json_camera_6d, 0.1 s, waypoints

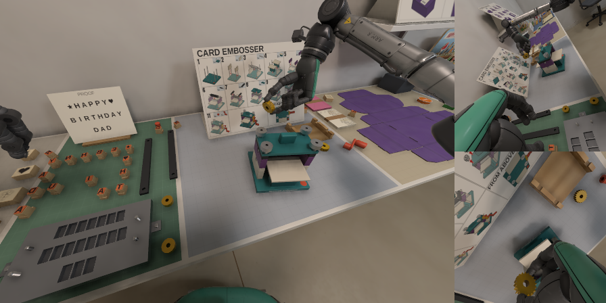R 126 -131 429, -82 56 12, 51 62 59, 19, tips 15 22 125, 15 67 126, 6 45 63, -10 43 57, -22 41 51. L -303 6 195, 12 63 77, -80 52 -29, 33, tips 16 -23 124, 23 -71 126, 6 -70 125, -10 -40 66, -21 -39 60. Base. Head 0 32. Camera 388, 0 -69 -72
{"right": {"position": [0.126, -0.131, 0.429], "rotation": [-0.259, -0.542, 0.799, 0.512, 0.624, 0.590], "gripper": 0.019, "thumb": [0.015, 0.022, 0.125], "index": [0.015, 0.067, 0.126], "middle": [0.006, 0.045, 0.063], "ring": [-0.010, 0.043, 0.057], "little": [-0.022, 0.041, 0.051]}, "left": {"position": [-0.303, 0.006, 0.195], "rotation": [0.585, 0.580, -0.567, -0.802, 0.521, -0.294], "gripper": 0.033, "thumb": [0.016, -0.023, 0.124], "index": [0.023, -0.071, 0.126], "middle": [0.006, -0.070, 0.125], "ring": [-0.010, -0.040, 0.066], "little": [-0.021, -0.039, 0.060]}, "base": [0.000, 0.000, 0.000], "head": [-0.001, 0.553]}

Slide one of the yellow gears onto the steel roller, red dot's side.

{"right": {"position": [0.167, -0.125, 0.433], "rotation": [-0.161, -0.462, 0.872, 0.468, 0.742, 0.480], "gripper": 0.003, "thumb": [0.015, 0.031, 0.123], "index": [0.016, 0.056, 0.124], "middle": [0.006, 0.044, 0.063], "ring": [-0.010, 0.043, 0.057], "little": [-0.021, 0.041, 0.052]}, "left": {"position": [-0.303, 0.006, 0.194], "rotation": [0.590, 0.581, -0.562, -0.799, 0.520, -0.301], "gripper": 0.033, "thumb": [0.015, -0.023, 0.125], "index": [0.024, -0.071, 0.126], "middle": [0.006, -0.070, 0.126], "ring": [-0.010, -0.040, 0.066], "little": [-0.021, -0.039, 0.060]}, "base": [0.000, 0.000, 0.000], "head": [0.001, 0.553]}
